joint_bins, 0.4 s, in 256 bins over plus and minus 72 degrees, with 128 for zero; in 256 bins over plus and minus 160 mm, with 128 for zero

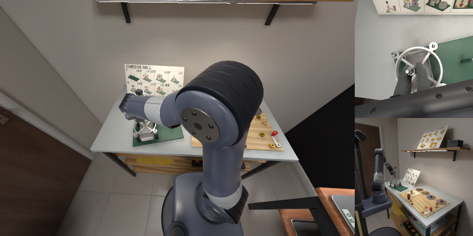R joints -53 25 92 -27 40 -127, 418 361 181, 48 15 -87, 29 -96 0, 12. Torso joints 521. Base. Camera 16 157 680, 62 2 -78, 3 -100 0

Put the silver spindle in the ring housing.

128 130 129 126 126 131 0 128 128 128 128
